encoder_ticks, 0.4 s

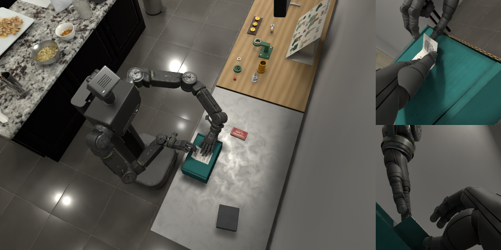R joints 21 17 -61 113 -67 -66 68, 517 -10 139, 89 -10 -44, 45 11 89, 21, tips 13 22 105, 20 55 105, 5 55 105, -8 34 56, -18 33 50. L joints 77 28 -83 64 115 -69 -70, 576 80 88, 0 -3 -100, 14 99 -3, 26, tips 47 -87 63, 23 -121 82, 4 -131 83, -15 -122 81, -33 -104 71. Torso joints 752. Base. Camera 801 -444 1549, -24 36 -90, 91 40 -9
2288,2241,1353,3332,1291,1293,2825,21,13,22,105,20,55,105,5,55,105,-8,34,56,-18,33,50,2925,2363,1100,2779,3360,1263,1250,26,47,-87,63,23,-121,82,4,-131,83,-15,-122,81,-33,-104,71,752,0,0,2048

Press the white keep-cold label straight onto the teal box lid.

2289,2242,1354,3331,1293,1294,2824,18,13,24,104,20,56,105,5,55,105,-8,34,56,-17,33,50,2907,2350,1098,2756,3352,1268,1233,14,47,-87,63,22,-122,80,4,-130,84,-15,-122,82,-34,-104,71,751,0,0,2048
